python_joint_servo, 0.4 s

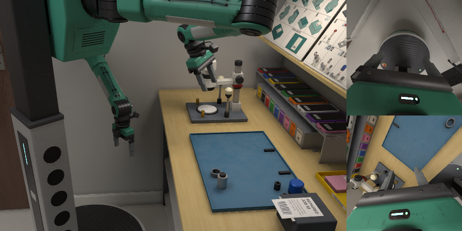R joints 90 68 -117 139 49 -83 161, 411 -334 1050, 28 -25 -93, -96 -16 -25, 56. L joints 39 18 -115 88 33 -60 99, 269 46 652, 0 0 -100, 0 -100 0, 110. Torso joints 809. Base. Camera -518 -1132 1494, 62 66 -43, 73 -68 2
right.servo_j([1.575, 1.184, -2.042, 2.429, 0.858, -1.454, 2.816])
right.gripper.move(0.056)
left.servo_j([0.676, 0.311, -2.007, 1.538, 0.570, -1.042, 1.732])
left.gripper.move(0.110)
torso.move(0.809)
base.move(0.000, 0.000, 0.000)

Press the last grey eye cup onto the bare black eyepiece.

right.servo_j([1.453, 1.495, -2.082, 2.356, 0.850, -1.190, 2.743])
left.servo_j([0.676, 0.311, -2.007, 1.536, 0.571, -1.040, 1.730])
